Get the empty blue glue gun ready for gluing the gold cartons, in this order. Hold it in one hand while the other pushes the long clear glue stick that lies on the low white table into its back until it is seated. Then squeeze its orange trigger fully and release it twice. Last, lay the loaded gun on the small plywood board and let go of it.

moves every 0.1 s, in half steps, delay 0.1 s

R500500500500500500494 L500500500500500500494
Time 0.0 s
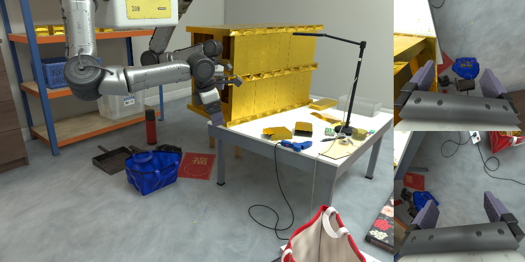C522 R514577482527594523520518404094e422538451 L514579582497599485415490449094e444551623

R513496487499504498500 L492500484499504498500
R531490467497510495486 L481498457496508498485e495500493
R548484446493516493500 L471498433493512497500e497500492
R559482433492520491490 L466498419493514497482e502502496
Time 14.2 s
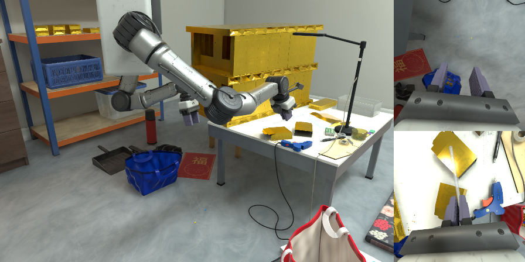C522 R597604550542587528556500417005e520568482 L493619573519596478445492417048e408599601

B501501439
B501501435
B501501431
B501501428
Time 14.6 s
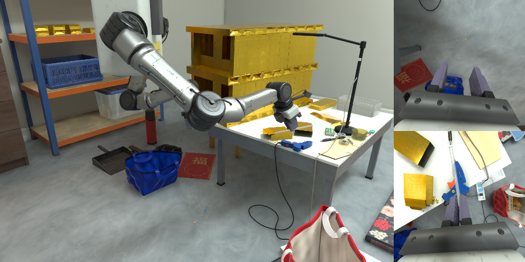C522 R593604519546586520539500408005e505568467 L496619561515596475430492429048e417599605

B500501425
B500502423
B501502421
B502502419
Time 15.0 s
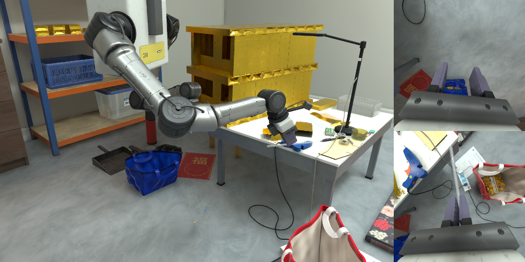C522 R580604484549586509517500401005e483568454 L495619547509596472416492447048e428599608

B501502417
B500502416
B500502415
B501502415
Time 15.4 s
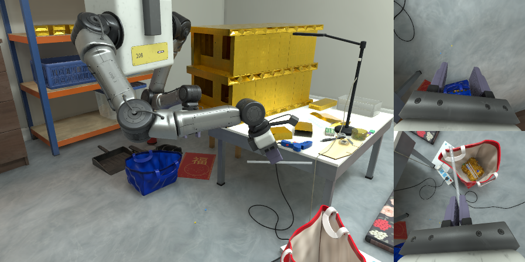C522 R554604446550586494488500401005e449568445 L490619531500596471404492473048e445599608

B501502415
B500502415
B499502416
B500501417
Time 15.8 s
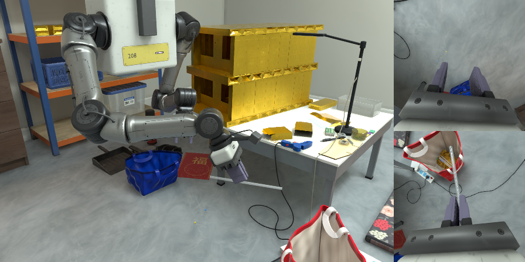C522 R521604420547586482463500407005e419568445 L482619518493596472400492498048e457599605

B500501418
B499502421
B500502423
B500502425
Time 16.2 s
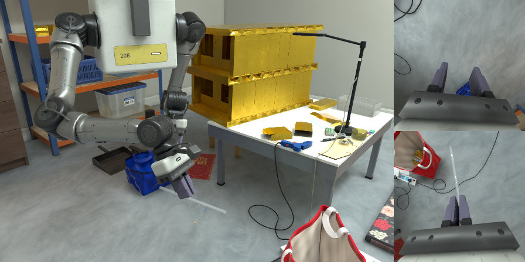C522 R489604405542586472444500417005e399568451 L472619510487596474402492520048e466599600

B499501428
B499501432
B500501435
B500501439
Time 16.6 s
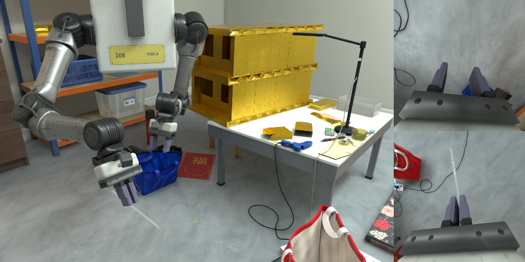C522 R455604398535587464428500431005e376568462 L460619504482596477409492540048e474599593

B499501443
B499501448
B499501452
B500500457
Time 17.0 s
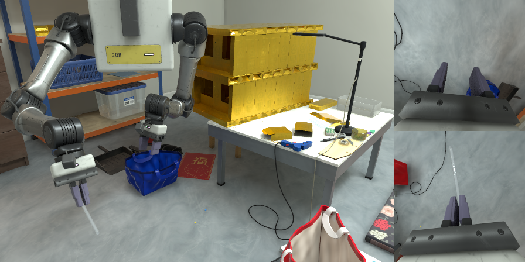C522 R427604397528586458417500444005e360568474 L451619501478596481417492555048e480599586

B500500462
B500500467
B500500472
B500500478
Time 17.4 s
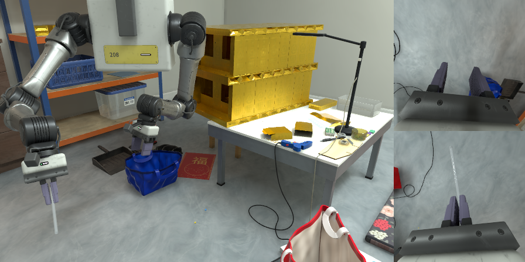C522 R409604399523586455411500454005e350568484 L444619499476596483424492564048e482599581

B499500484
B499500490
B500501495
hold
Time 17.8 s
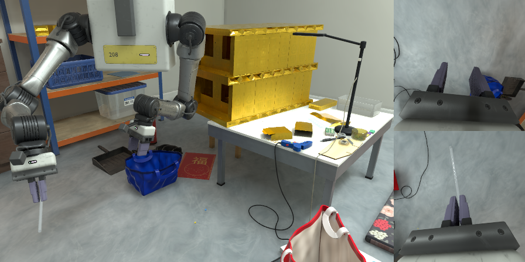C522 R402604401521587455409500458005e346568489 L441619500475596485427492567048e483599579

hold
hold
hold
hold
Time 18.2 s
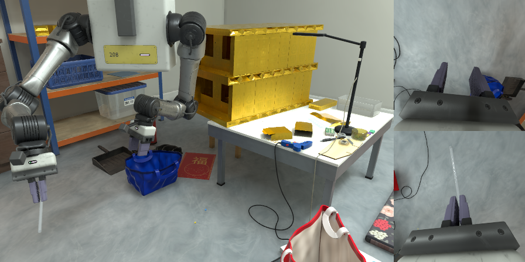C522 R402604401521587455409500458005e346568489 L441619499475596484427492568048e483599579

hold
hold
R506500501500492500500 L521494478489526498500e510506486
R509500506500484500500 L542490455478554496500e548518457
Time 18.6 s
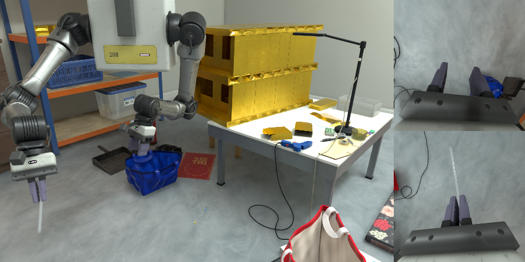C522 R402604401521587455410500457005e346568489 L442619499475596484428493569048e483599579

R515500507500478500500 L559486438469574494500e600526427
R523500506500474500500 L571484427463584489500e632518410
R529500507500472500500 L577482421458586485500e644502406
R527500511500472500500 L575482422456586482500e647484410
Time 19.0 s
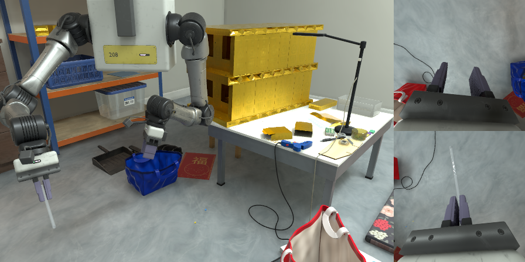C522 R406604403529587459418500442005e346567489 L455616485470593476478518596048e502603565

R525500515500472500500 L571482427455584477500e644466416
R526502516502474499500 L568482429453584474500
R527502515502474499500 L572484429450584469500
R529502514500472500500 L578484430449582465500
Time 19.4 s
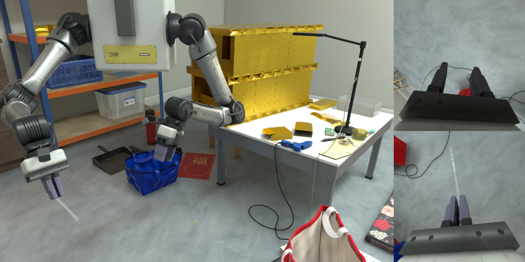C522 R411605406537587466432500427005e347566488 L470612469468588464543547577048e534596546

R532500515500472500500 L586482441449580457500
R531502517500472500500 L592482454450578452500
R532502519500472500500 L600484476457576447500
R532502519500474500500 L603486495462574444500
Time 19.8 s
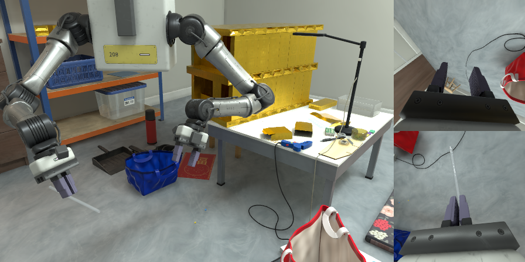C522 R418605409543587474449500414005e349565486 L490608457471582450589542517048e560577537

R532500519500474500500 L601488513465574439500
R532500519500472500500 L598492527469574437500
R532502519502472499500 L596492538472574434500
R532502519502474499500 L592494546475572432500
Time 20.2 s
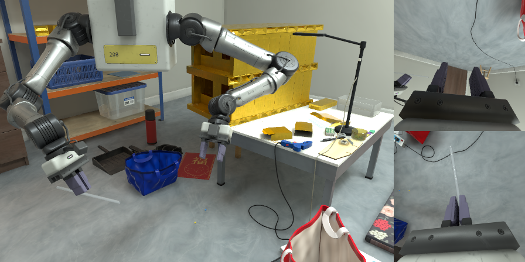C522 R426605414548587485471500404005e353565484 L514605462480580443587488453048e583539536

R531502517500478500500 L580494542480562436500
R525502515500482500500 L564496534486550447500
R512500507500488500500 L537498518493528468500
hold
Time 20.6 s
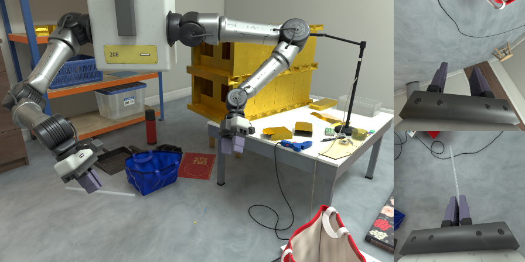C522 R432606417550586492483500401005e356565483 L528605470489579440554454429048e586518532

L497500499500500500500
R498500501
hold
hold
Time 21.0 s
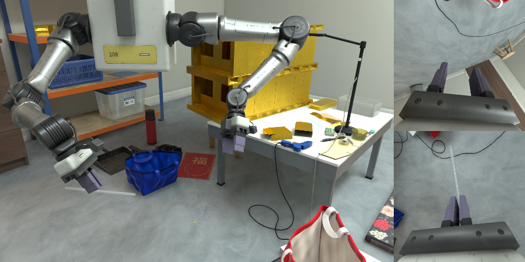C522 R431605417550587492484500401005e356564483 L528605470489579440553454429048e586516531

hold
L500500500
L501500502
hold
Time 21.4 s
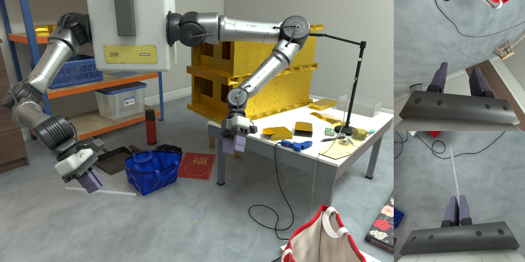C522 R432605417550587492484500401005e356564483 L528605470489579440553454429048e586515531

hold
hold
R511500505500492500500 L526498514497520478500
R521502513500484500500 L555496530493542454500
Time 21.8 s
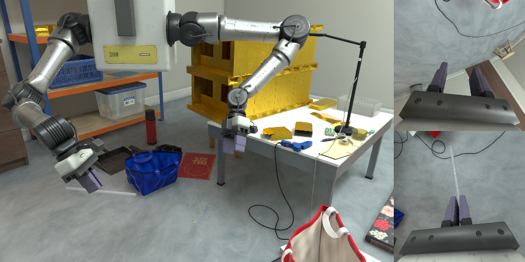C522 R432605417550586492485500401005e356564483 L529605470489579440551452428048e586515531

R533502516500478500500 L578494539493556437500
R537500518500476500500 L588494544496562427500
R537500518500474500500 L590494547501566424500
R534502521500474500500 L589494548506566423500
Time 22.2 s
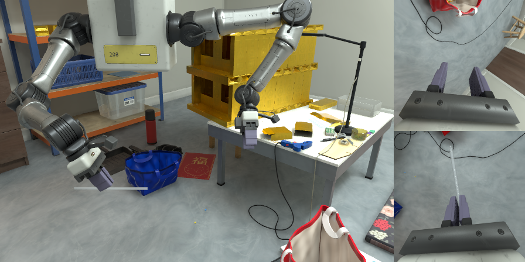C522 R439606421550586501502500400005e360564482 L546603479502579439489439421048e584498523

R534502521500474500500 L589494548511566424500
R536502521500474500500 L590496550518566427500
R538502520500474500500 L588498551527568440500
R538500520500474500500 L587500552536570456500
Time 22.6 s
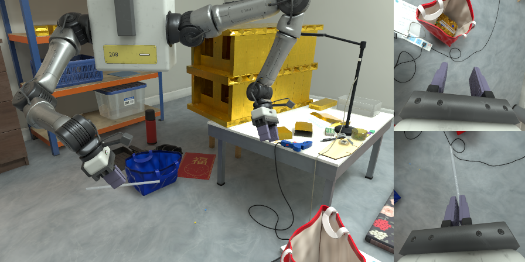C522 R446606425549587511522500402005e367563480 L565603490515580443425471440048e579487514

R538500520500474500500 L583502555538572467500e471472457
R536502521500474500500 L579504560536574475500e480488470
R536502521500474500500 L574506563530578484500e495500493
R539502525500474500500 L573508564525580490500e506512501
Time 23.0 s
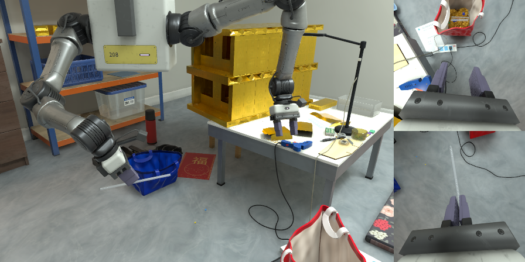C522 R456606430545587521543500410005e377561478 L585603504505592461400503496048e573481505

R540502523500474500500 L571510565519582496500e511528502
R539502522500474500500 L570512566514584503500
R539500522500474500500 L565514567504586509500e530550533
R538500520500474500500 L561514568496584512500e535554548
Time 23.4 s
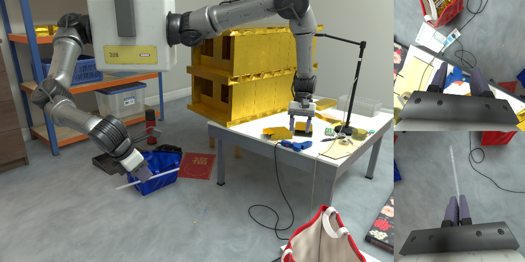C522 R464607435540586530560500420005e386559477 L601606518483595473417501556048e577490509

R532502519500478500500 L551512560492570513500e535550558
R526502516500484500500 L540508548491554511500e528542556
R514502510501490502500 L521506527493532507500
R504500502 L507504510496514505500
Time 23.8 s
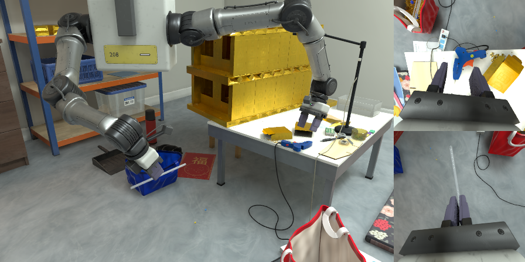C522 R470607439536586535570500428005e393558477 L610608529466591478446500584048e582497518

L500502500
hold
hold
hold
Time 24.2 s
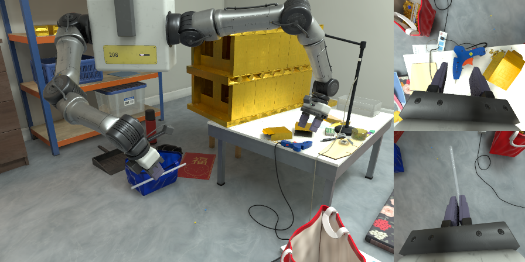C522 R470607438535587535570500429005e394557477 L610608529463590478449500586048e583499520

hold
hold
L508532504
L515564511
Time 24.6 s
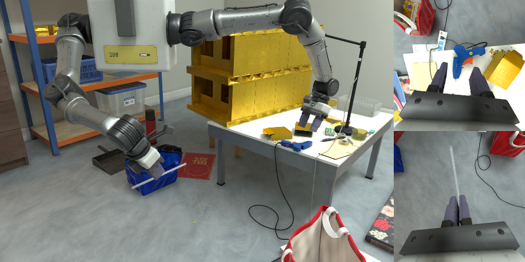C522 R470607439536587535570500429005e394557477 L610609529464591478449500586048e583499520

L514572517
L512562514
L506550505
R501500497 L503536498
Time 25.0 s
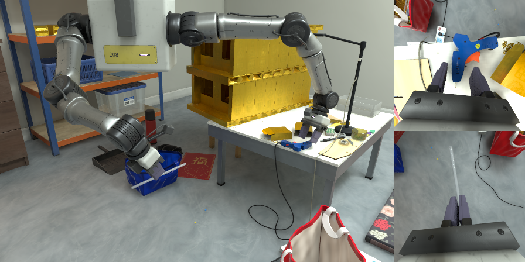C522 R470607439536587535570500429005e394557477 L613623532463590478448500586048e586511530

L501520497
hold
L500500500
L500500500500500500460
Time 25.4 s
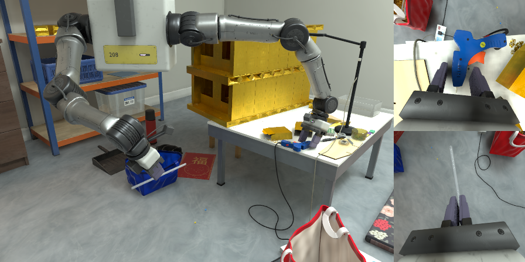C522 R470607438536587535570500429005e394557477 L613627532464591478448500586048e587516534

L500500500500498500460
L499500498500498500460
hold
L500500500
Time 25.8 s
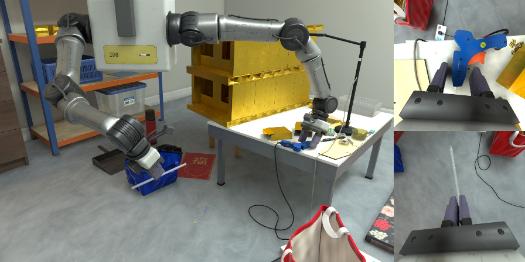C522 R470607438536587535570500429005e394557477 L613627532464591478448500585044e587516534

L500500500500502500461
hold
hold
L500500500
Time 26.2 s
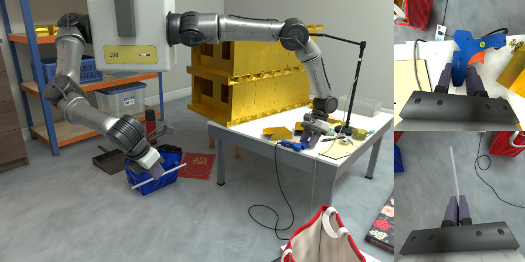C522 R470607439536587535570500429005e394557477 L613627532464591478448500586032e587516534

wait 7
L498500501
hold
hold
hold
L496472498499500498500
L488444493498500497500
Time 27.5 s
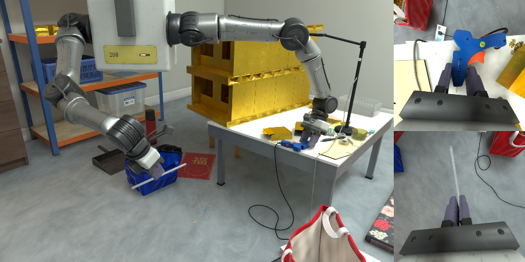C522 R470607438536587535570500429005e394557477 L613627532464591478448500586032e587516534

L469440480493498493500
L447454468488498489500
L424470460483498485500
L407484457479498483500
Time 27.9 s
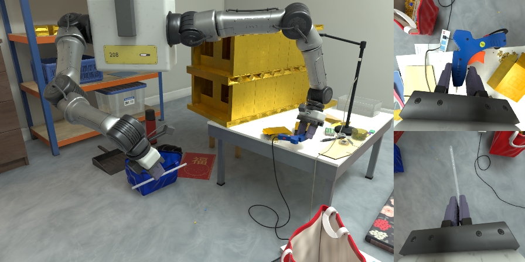C522 R470607438536587535570500429005e394557477 L606616528470591473448508585032e584502522

L402490456478498481500
L404490452478498479500
L406490451478496479500
L406490451479498483500e501494509
